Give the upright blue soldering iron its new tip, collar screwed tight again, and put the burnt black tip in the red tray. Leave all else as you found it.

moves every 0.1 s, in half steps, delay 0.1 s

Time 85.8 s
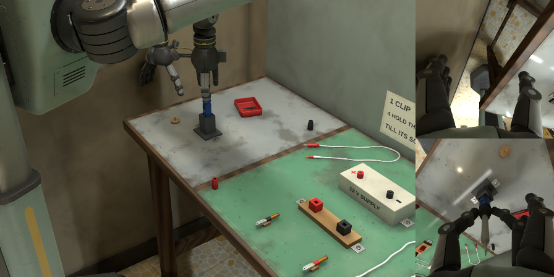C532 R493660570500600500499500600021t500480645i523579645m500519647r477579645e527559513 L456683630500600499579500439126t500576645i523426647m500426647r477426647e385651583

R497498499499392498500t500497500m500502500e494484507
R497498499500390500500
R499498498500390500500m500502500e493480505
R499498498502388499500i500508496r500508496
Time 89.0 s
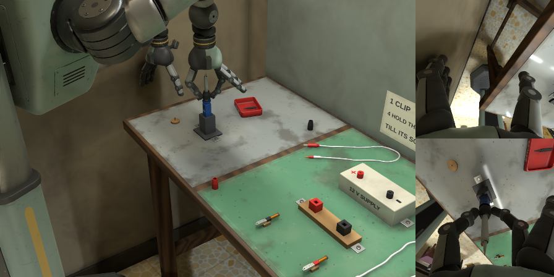C532 R493659571500600500598500518020t500481645i523603629m500519647r477603629e521544516 L456682630500600499579500439126t500576645i523426647m500426647r477426647e385651583

R499498498500504500500t500511496i500494505m500482493r500494505
R499498498500512500500t500512495i500494505m500481492r500492506
R497498499500550500500t500513495i500494505r500493506e501506502
R497498499500590500500i500494505r500494505
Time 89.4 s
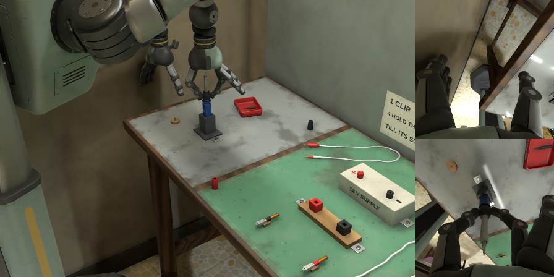C532 R493660570500600500600500509017t500482645i523597633m500517646r477596635e521545516 L456683630500600499579500439126t500576645i523426647m500426647r477426647e385651583

R497496499500606500500i500493505m500482493r500493505
R497498499500610500500i500493504
R497498499500610500500i500493504e508520499
R497498499500610500500i500493504r500496502
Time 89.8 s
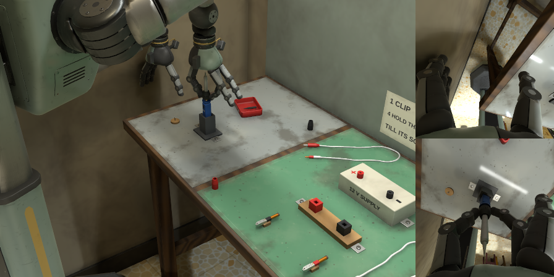C532 R493660571501600500582500443017t500482644i523590639m500517646r477590639e523549515 L456682630500600499579500439126t500576645i523426647m500426647r477426647e385651583

R498498501500612500500i500493504r500496502
R497498499500610500500i500493504r500495503e506518499
R499498498500610500500i500494503r500495503
R497498499500610500500
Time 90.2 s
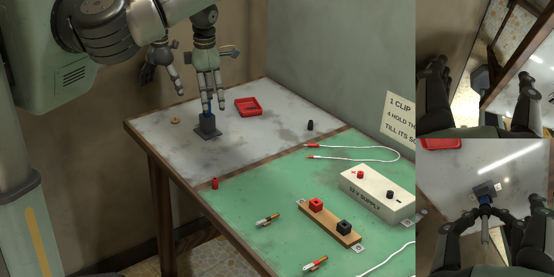C532 R493660571501600500513500401017t500482644i523582643m500517646r477585642e525553514 L456682630500600499579500439126t500576645i523426647m500426647r477426647e385651583

R497498499500610500500e506516498
R497498499500610500500
R499498498500610500500
R497498499500612500500e506516498
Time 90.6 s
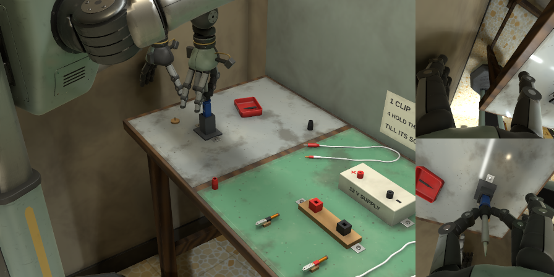C532 R493660571501600500428500431017t500482644i523579645m500517646r477581644e527558513 L456683630500600499579500439126t500576645i523426647m500426647r477426647e385651583

R497498499500610500500
R498496501500612500500e499500503
R499498498500610500500e497492503
R497498499500610500500
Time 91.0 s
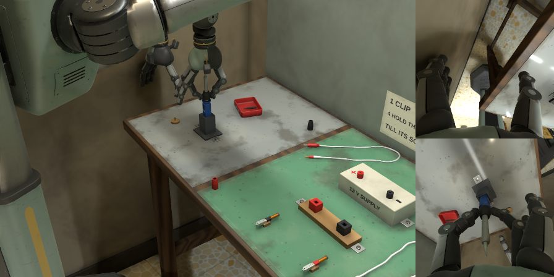C532 R493660571500600500400500507017t500482644i523579645m500517646r477581644e527558513 L456682630500600499579500439126t500576645i523426647m500426647r477426647e385651583

R497498499500610500500e504510498
R500498500500610500500e497494503
R497498499500612500500e497492503
R497498499500610500500
